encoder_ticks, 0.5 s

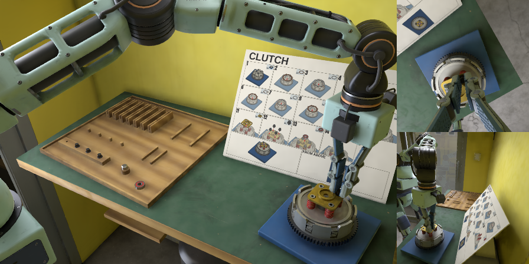R joints 12 67 -54 58 50 76 130, 564 -369 130, -1 0 -100, -12 -99 0, 9. Torso joints 400. Base. Camera 8 -545 610, 59 60 -54, 69 -72 -6
2181,2808,1437,2710,2614,2908,3528,9,400,0,0,2048

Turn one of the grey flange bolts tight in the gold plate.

2179,2811,1428,2710,2621,2913,3597,0,400,0,0,2048
